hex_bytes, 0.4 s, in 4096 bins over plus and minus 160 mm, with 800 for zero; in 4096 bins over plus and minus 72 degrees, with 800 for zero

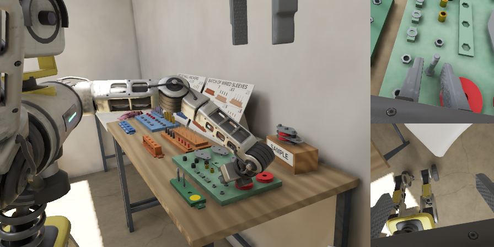R 89 -2 363, 0 100 0, 18 0 -98, 110. L 96 419 816, -30 61 73, 93 0 38, 24. Base. Camera 1308, -2 27 96, 100 9 0

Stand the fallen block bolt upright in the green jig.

800800800800800800000905800734800800800C77800800800
